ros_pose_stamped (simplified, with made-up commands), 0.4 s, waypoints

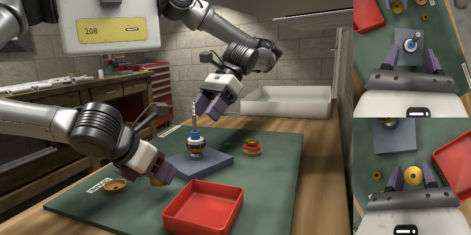R 440 8 67, -23 67 -70, 95 32 0, 43. L 354 163 155, 11 -70 -71, -99 -15 0, 57. Base. Camera 920 -123 306, -91 33 -25, 36 93 -8
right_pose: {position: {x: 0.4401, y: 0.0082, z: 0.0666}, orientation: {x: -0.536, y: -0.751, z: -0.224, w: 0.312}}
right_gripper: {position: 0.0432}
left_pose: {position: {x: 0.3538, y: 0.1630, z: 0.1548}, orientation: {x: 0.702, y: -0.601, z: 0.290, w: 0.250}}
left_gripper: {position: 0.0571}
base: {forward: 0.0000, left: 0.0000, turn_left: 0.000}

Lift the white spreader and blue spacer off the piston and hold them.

right_pose: {position: {x: 0.4412, y: 0.0077, z: 0.0604}, orientation: {x: -0.537, y: -0.752, z: -0.224, w: 0.312}}
right_gripper: {position: 0.0371}
left_pose: {position: {x: 0.3551, y: 0.1568, z: 0.1487}, orientation: {x: 0.702, y: -0.601, z: 0.290, w: 0.250}}
